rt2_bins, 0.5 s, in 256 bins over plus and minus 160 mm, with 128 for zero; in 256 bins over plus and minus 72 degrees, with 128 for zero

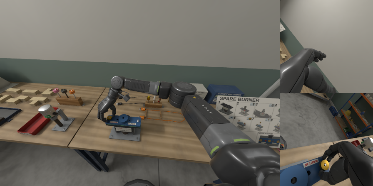R 454 63 972, 0 0 -100, -37 93 0, 31, tips 15 23 124, 24 70 125, 6 70 125, -10 40 64, -22 40 56. L 333 185 1447, 71 -70 -8, -70 -68 -19, 96, tips 15 12 123, 21 -106 124, 4 -106 125, -13 -107 122, -28 -104 102. Base. Head -15 38. Camera 84 -21 1430, 75 -21 -63, -26 -97 1

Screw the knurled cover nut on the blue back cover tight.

0 128 129 128 128 128 202 199 128 132 128 128 124 128 128 123 128 128 128 129 129 127 130 128 128 128 128 128 128 0 128 128 128 128 128 128 128 128 128 128 128 128 128 128 128 128 128 128 128 128
